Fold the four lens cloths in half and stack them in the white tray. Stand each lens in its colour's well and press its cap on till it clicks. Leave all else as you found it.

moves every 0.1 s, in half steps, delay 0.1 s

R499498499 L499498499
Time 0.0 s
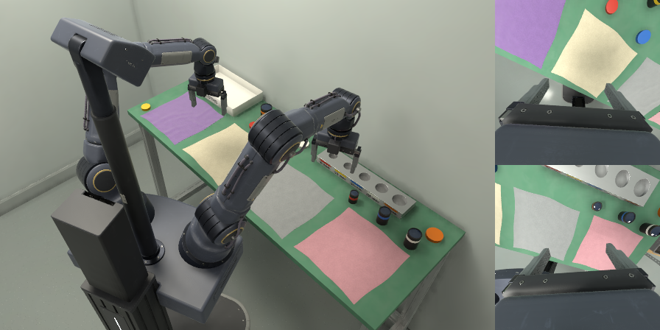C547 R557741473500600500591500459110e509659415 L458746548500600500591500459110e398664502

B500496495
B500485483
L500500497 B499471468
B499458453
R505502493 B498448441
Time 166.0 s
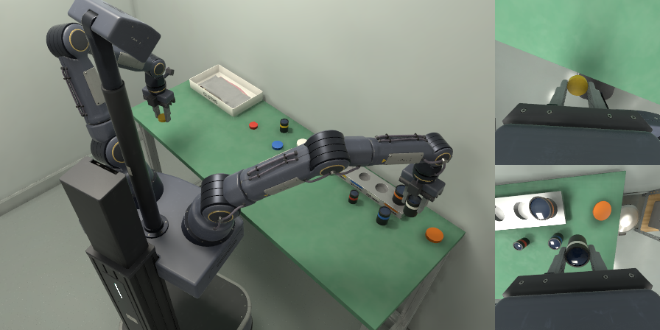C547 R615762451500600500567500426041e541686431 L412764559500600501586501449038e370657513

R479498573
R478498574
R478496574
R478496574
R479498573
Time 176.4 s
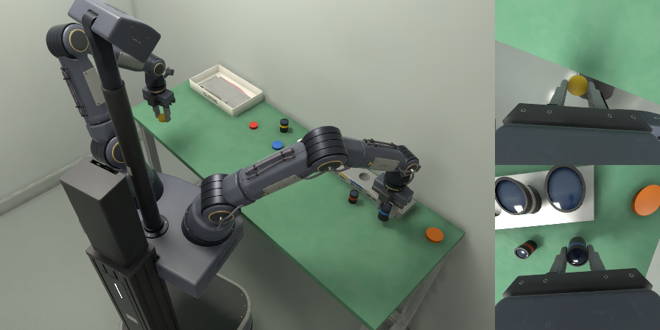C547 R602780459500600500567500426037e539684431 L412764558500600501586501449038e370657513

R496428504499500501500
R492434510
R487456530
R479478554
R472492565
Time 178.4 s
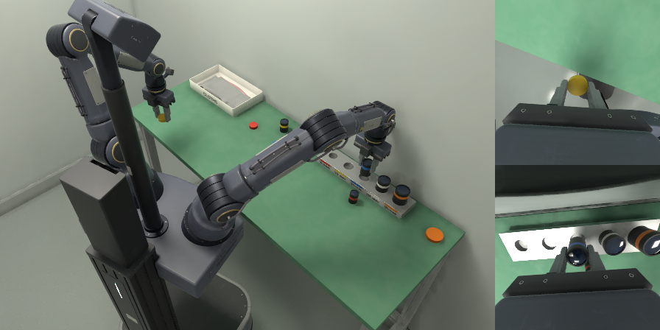C547 R594776503500600500567500426037e542688452 L412764558500600501586501449038e370657513

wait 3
R499498499
R500502497
R500506497
R499508499
R499508499
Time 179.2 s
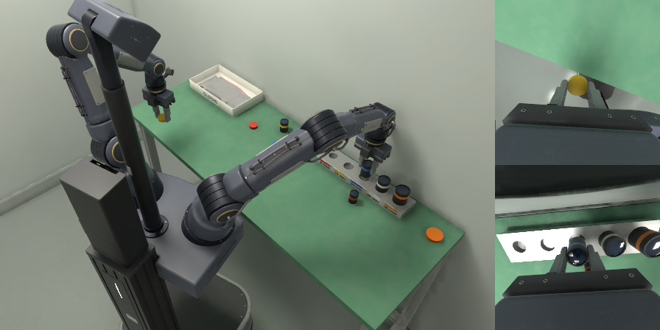C547 R594777502500600500567500426037e542689452 L412764559500600501586501449038e370657513

R499506499
R499506499
R497506500
R497506500
R499506499
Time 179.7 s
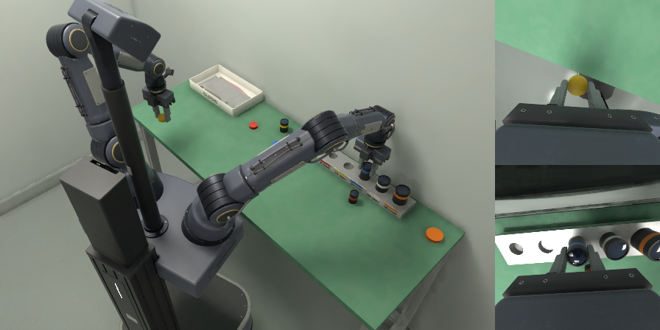C547 R594780503500600500567500426037e543690453 L412764559500600501586501449038e370657513

R497508497
R497508497
R497508500
R497506500
R499506499
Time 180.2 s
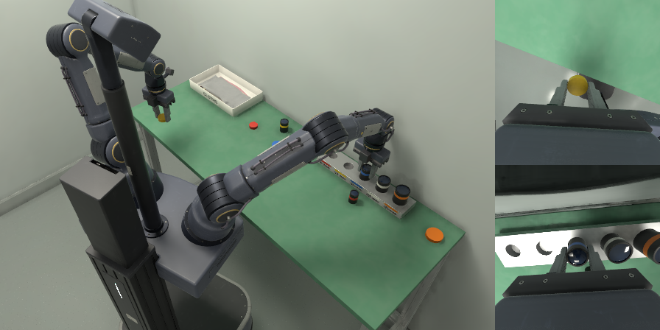C547 R594783502500600500567500426037e543691453 L412764559500600501586501449038e370657513

R499506499
R499508499
R499508499
hold
R499498499
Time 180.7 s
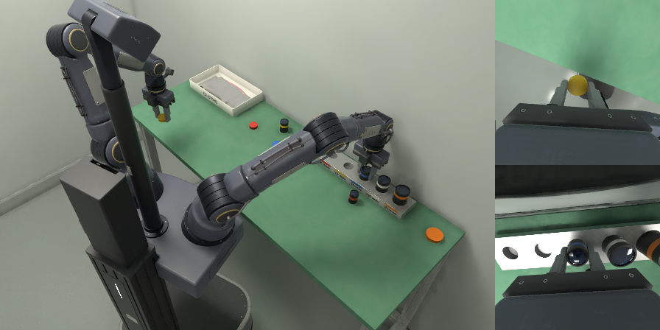C547 R594785502500600500567500426037e544692453 L412764558500600501586501449038e370657513

hold
hold
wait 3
R497498497500500500515
R497498497500500500509
hold
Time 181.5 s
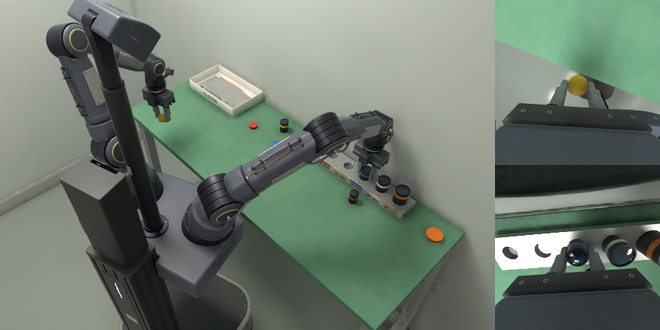C547 R594785502500600500567500426037e544692453 L412764559500600501586501449038e370657513

R497498500
hold
hold
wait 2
R499486499
R499472499
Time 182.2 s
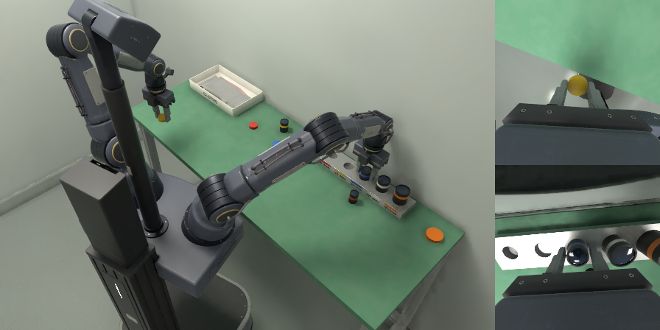C547 R594784502500600500567500426046e544691453 L412764559500600501586501449038e370657513

R499454499
R496444496
R485450481
R474468462
R466484444
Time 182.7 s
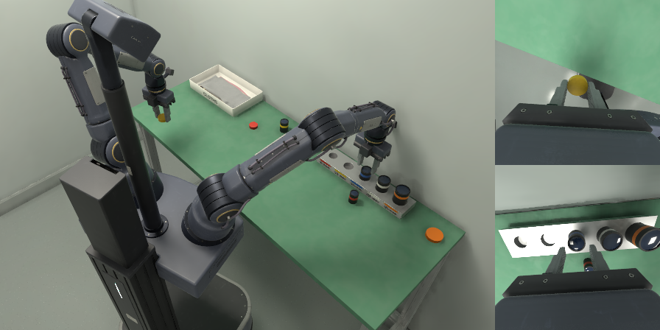C547 R593773500500600500567500426046e540686451 L412764559500600501586501449038e370657513

R462494437
R460498434
R461502438
R470516454500500500500
R480532469
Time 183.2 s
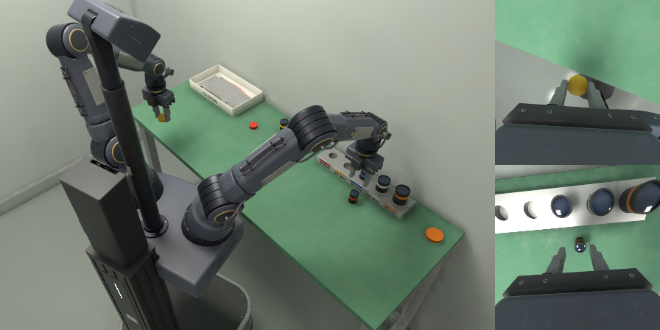C547 R583773484500600500567500426046e532676440 L412764558500600501586501449038e370657513

R489536485
R496528496
R497514500
hold
hold
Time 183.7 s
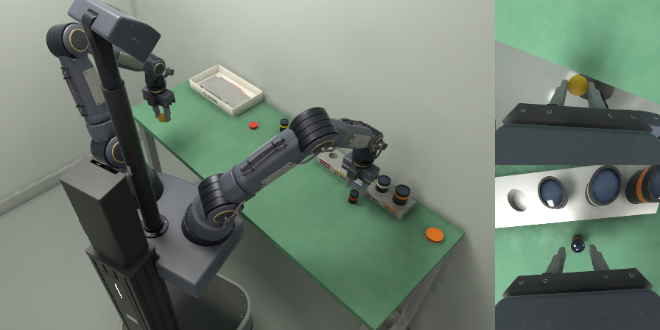C547 R581780481500600500567500426046e533676439 L412764559500600501586501449038e370657513

hold
R499498499
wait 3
R499500499
R499504499
R499510499
R497514497
R497516497
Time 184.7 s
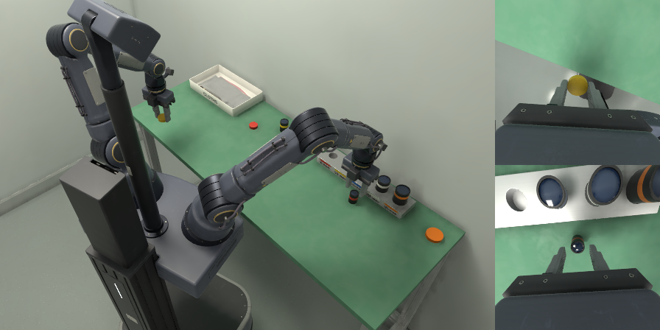C547 R581782481500600500567500426046e534677439 L412764559500600501586501449038e370657513

R499516499
R499514499
R499514499
R499514499
R499514499
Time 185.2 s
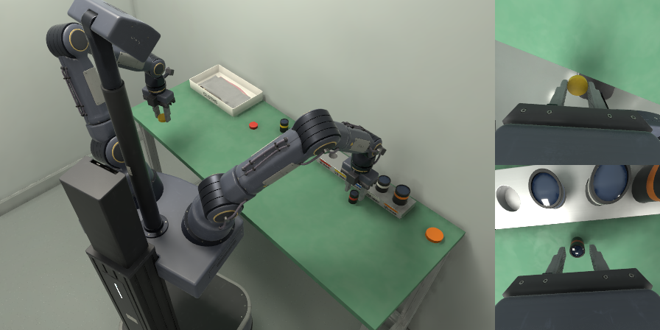C547 R581786481500600500567500426046e535679440 L412764559500600501586501449038e370657513

R499510499
R499506499
hold
hold
R497498500501500499460
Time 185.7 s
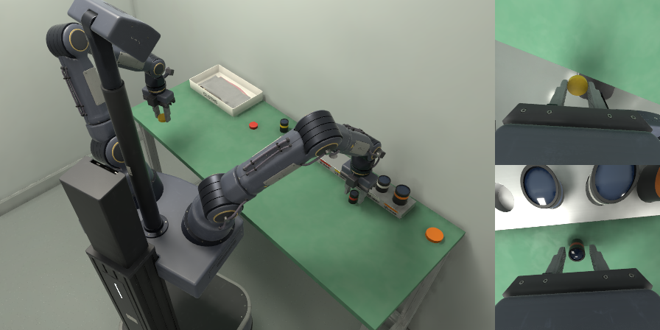C547 R581788481500600500567500426046e536680440 L412764559500600501586501449038e370657513

R497498500501500499460
R499498499500500500460
hold
R497498500500500500468
hold
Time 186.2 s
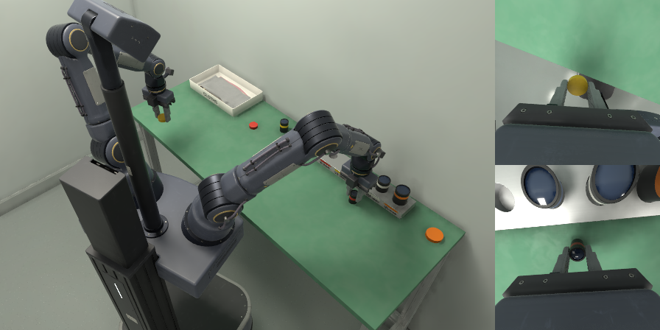C547 R581788481500600500567500426029e536680440 L412764559500600501586501449038e370657513

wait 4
R499490499
R499480499
R500466500
R499454501
R499440501e481480488
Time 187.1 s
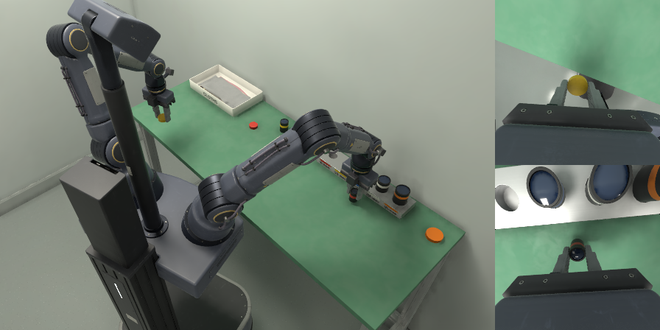C547 R581784481500600500567500426029e534677439 L412764559500600501586501449038e370657513

R494438505e481482488
R486454523
R475474547
R470488562
R465494569
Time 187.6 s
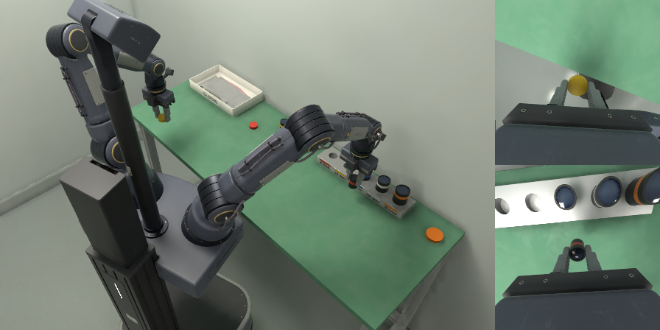C547 R578772488500600500567500426029e530674441 L412764559500600501586501449038e370657513

R465498569
R465500569500500500500
R469498568
R476498570
R488498573
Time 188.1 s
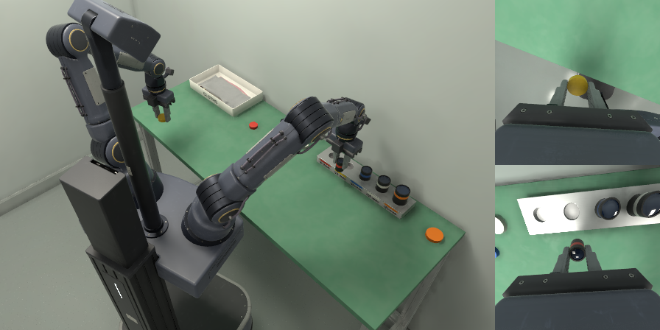C547 R570772505500600500567500426029e531676449 L412764559500600501586501449038e370657513

R496498576
R500500575
R502502568
R501510552
R501516531
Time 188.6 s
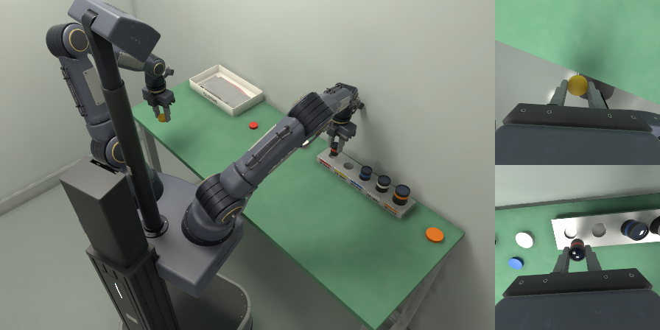C547 R570773527500600500567500426029e535684464 L412764559500600501586501449038e370657513

R501520513
R500518503
R499510499
hold
hold
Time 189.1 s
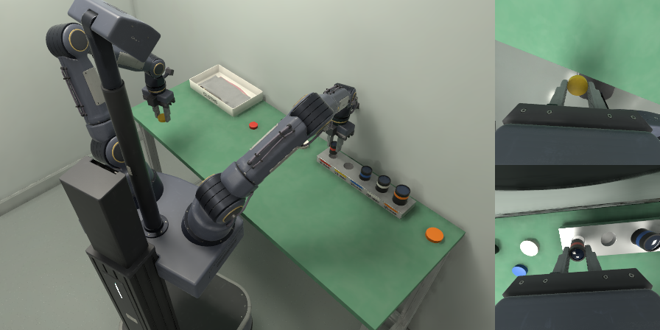C547 R570777529500600500567500426029e535686466 L412764559500600501586501449038e370657513

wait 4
R500500497
hold
hold
hold
R499500499
R499502496
R499506496
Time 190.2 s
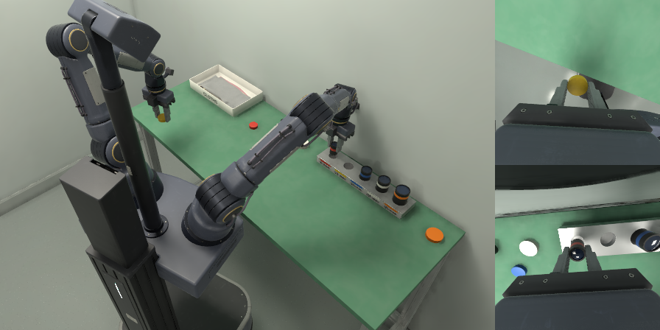C547 R570778529500600500567500426029e536687466 L412764559500600501586501449038e370657513

R499508496
R499508499
R499508499
R499506499
R499506499
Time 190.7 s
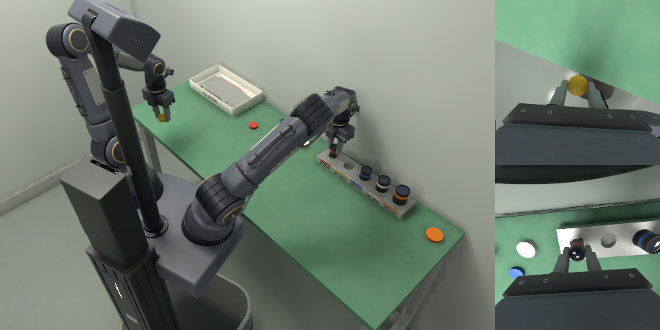C547 R570780529500600500567500426029e536687467 L412764559500600501586501449038e370657513

R499506499
R499508499e507508499
R499508499
R499508499
R499508499
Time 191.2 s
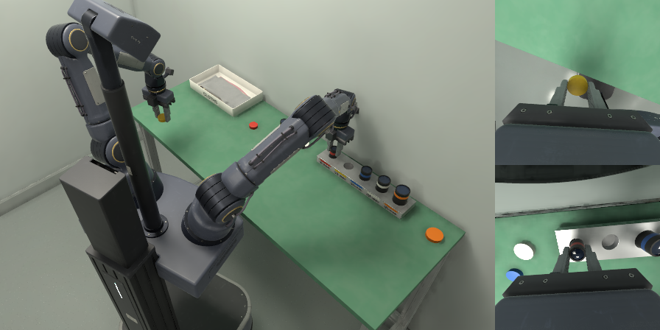C547 R570783529500600500567500426029e537689467 L412764559500600501586501449038e370657513

R499508499
R499506499
R499506499
R499508499
R499508499
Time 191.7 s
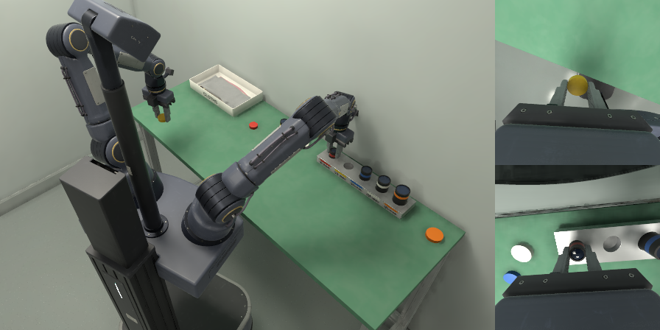C547 R570785529500600500567500426029e538690467 L412764559500600501586501449038e370657513

R499504499
R499498499
hold
hold
hold
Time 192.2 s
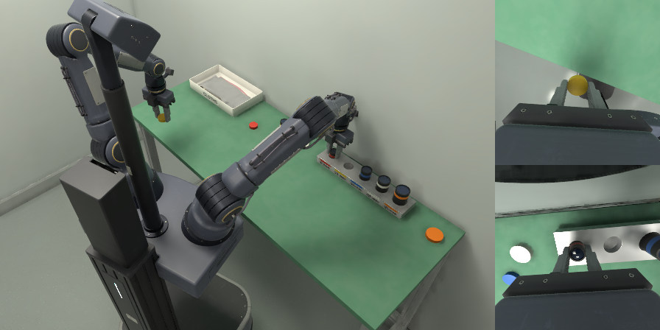C547 R570785529500600500567500426029e538690467 L412764559500600501586501449038e370657513

hold
hold
R499498499500500500515
hold
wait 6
R499490499
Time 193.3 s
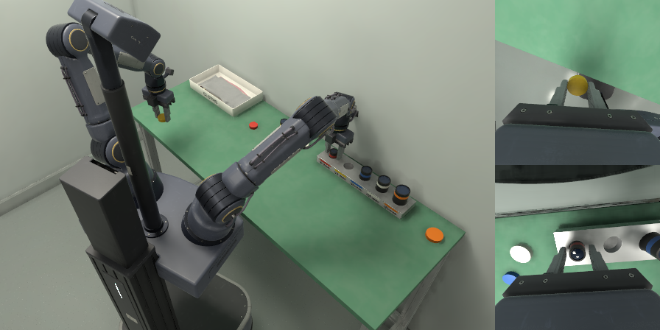C547 R570785529500600500567500426044e538690467 L412764559500600501586501449038e370657513

R499478499
R499464499
R496456501500500500505
R482458516
R467468529
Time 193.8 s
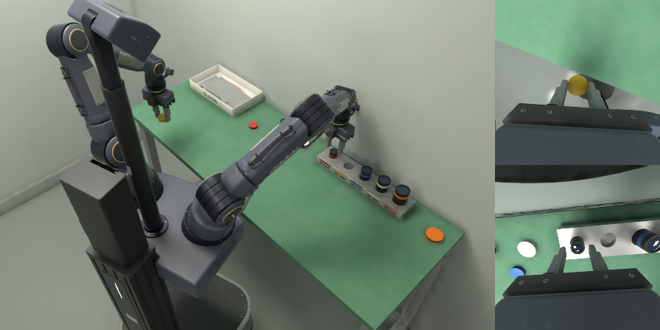C547 R570778529500600500567500426044e536687466 L412764559500600501586501449038e370657513

R455482543
R446492554
R442500558
R442500555
R442498555
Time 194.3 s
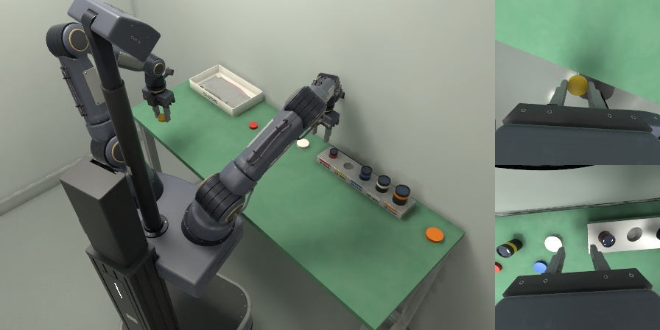C547 R557775543500600500567500426049e532686474 L412764559500600501586501449038e370657513

R440498556
R443500556
R443500556
R442498558e478522544
R442498555e478524544
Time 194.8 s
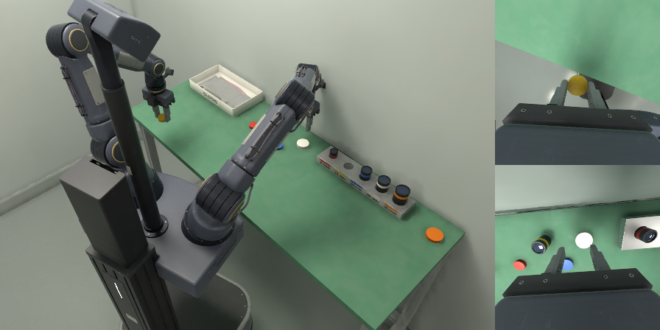C547 R542775558500600500567500426049e525689485 L412764559500600501586501449038e370657513

R443498554
R445500552
R455504543
R469508531
R484514515
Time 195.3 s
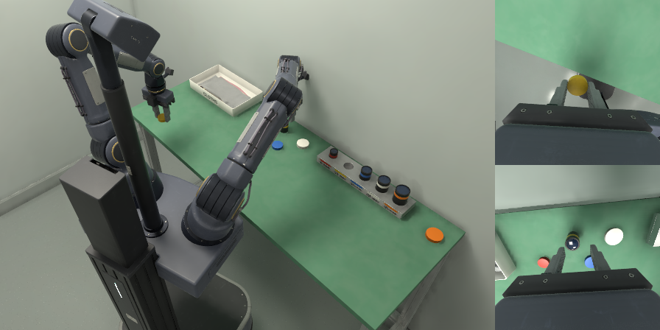C547 R528775572500600500567499426049e518695496 L412764559500600501586501449038e370657513

R493516504
R499510499
hold
hold
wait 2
R501502499
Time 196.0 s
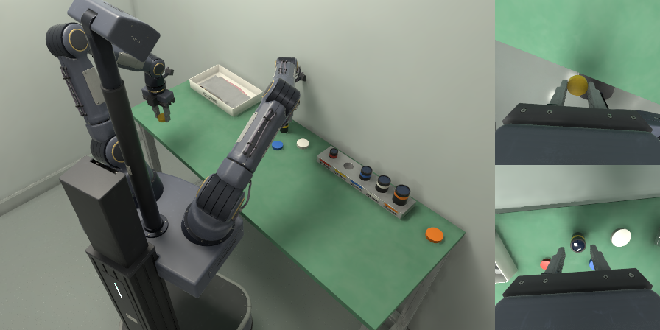C547 R527778574500600500567500426049e517697499 L412764559500600501586501449038e370657513

R501506499
R503512497
R502516496
R502518496
R500518497
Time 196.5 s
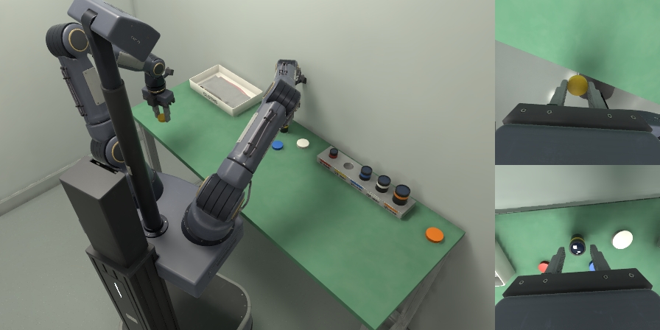C547 R527781573500600500567500426049e518698499 L412764559500600501586501449038e370657513

R500518497
R500518497
R500518497
R499516499
R499512499
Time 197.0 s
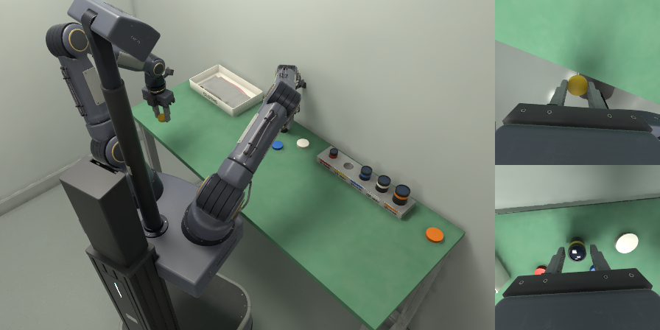C547 R527787573500600500567500426049e518700500 L412764559500600501586501449038e370657513

R500508497
R500504497
hold
hold
R501498499501500501460
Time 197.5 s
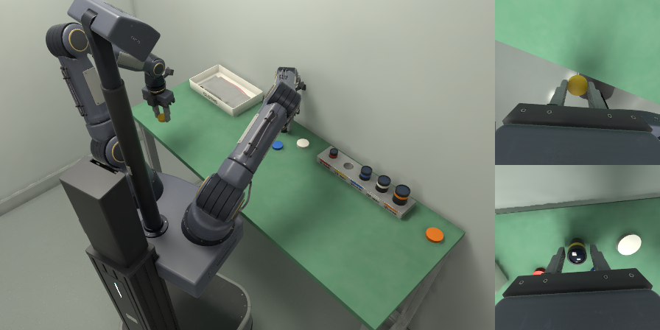C547 R527788573500600500567500426049e518701501 L412764559500600501586501449038e370657513

R501498499501500501460
R500498497500500500460
R499498499
R499498499500500500465
hold
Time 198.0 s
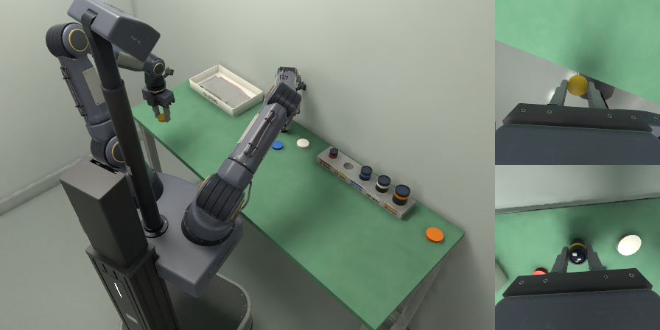C547 R528788573500600500567500426033e518702500 L412764559500600501586501449038e370657513

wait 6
R500492497
R500486497
R499476499
R499466499
R500456497
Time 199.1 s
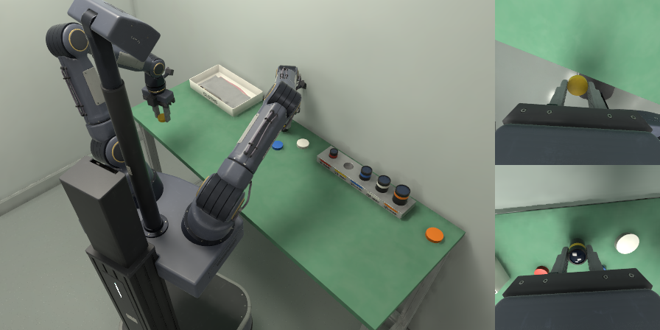C547 R528785573500600500567500426033e518700500 L412764559500600501586501449038e370657513

R500450497
R500442497
R503440495
R515452481
R530470465
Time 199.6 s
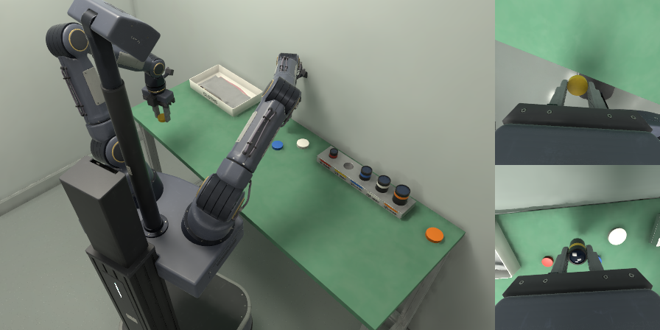C547 R528771573500600500567500426033e517693496 L412764559500600501586501449038e370657513

R544486453e529482463
R551494446e532482458
R553498445e529484458
R550498445e525484459
R550498445e525486459
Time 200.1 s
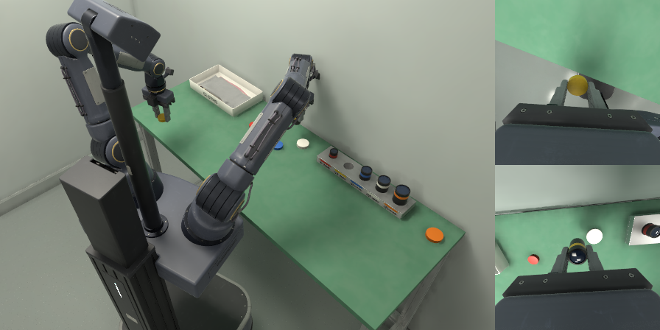C547 R540769560500600500567501426033e525688485 L412764559500600501586501449038e370657513

R551498443e523488460
R551498443e521490460
R551498446499500499500e519492461
R553498445
R550498445
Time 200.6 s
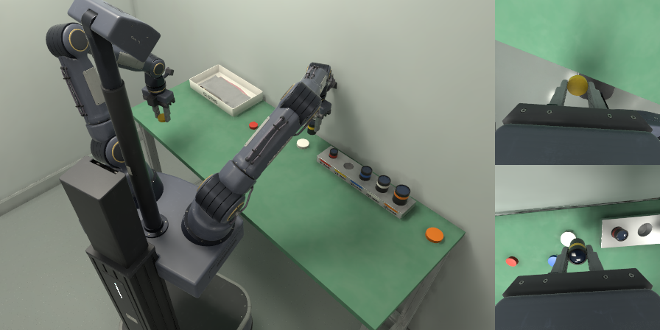C547 R553769547500600500567500426033e529685476 L412764559500600501586501449038e370657513

R550498445
R550498445
R553498445
R551498446
R550498445
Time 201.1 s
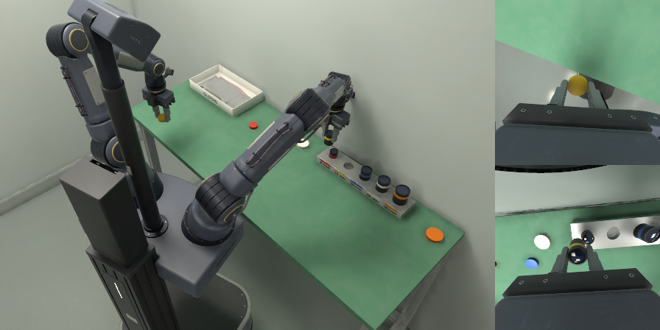C547 R567769532500600500567500426033e533684466 L412764559500600501586501449038e370657513

R548498446
R547498447
R544500453
R532510466
R518522478
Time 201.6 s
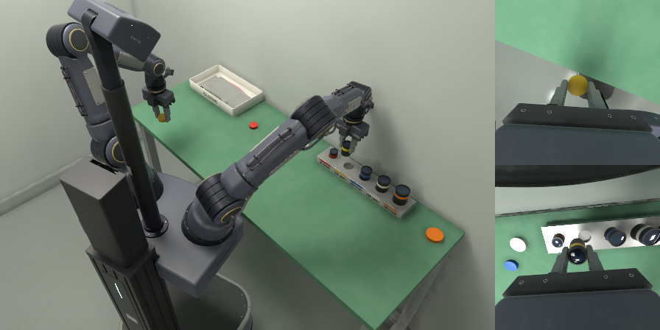C547 R580769518500600500567500426033e536684459 L412764559500600501586501449038e370657513

R506528489
R502528496501500499500
R499522499
R499514499
R499506499
